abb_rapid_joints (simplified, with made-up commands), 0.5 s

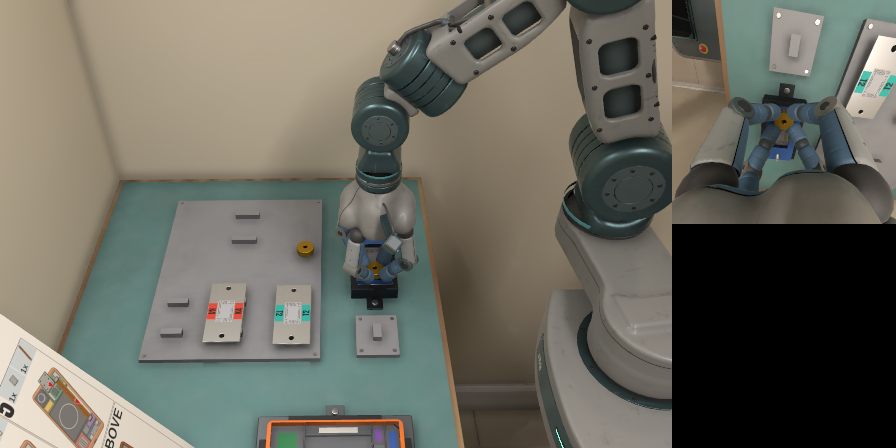R joints 83 -77 12 129 0 39 31, 375 -192 55, -1 0 -100, 80 -60 -1, 20, tips 0 -19 157, 19 0 156, 0 20 157, -20 0 157. Torso joints 535. Base. Camera 429 483 761, 0 -74 -68, -100 0 -1
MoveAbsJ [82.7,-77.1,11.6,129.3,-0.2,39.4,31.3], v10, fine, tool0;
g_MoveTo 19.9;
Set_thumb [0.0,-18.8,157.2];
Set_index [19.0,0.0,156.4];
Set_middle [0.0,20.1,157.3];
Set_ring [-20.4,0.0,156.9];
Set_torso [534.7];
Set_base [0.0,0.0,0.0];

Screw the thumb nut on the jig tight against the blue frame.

MoveAbsJ [80.5,-74.5,10.9,130.3,0.0,39.2,94.8], v30, fine, tool0;
g_MoveTo 5.3;
Set_thumb [0.0,-9.8,153.2];
Set_index [10.0,-1.0,152.4];
Set_middle [1.0,7.1,151.3];
Set_ring [-10.4,-1.0,152.0];
Set_base [0.2,0.0,0.0];
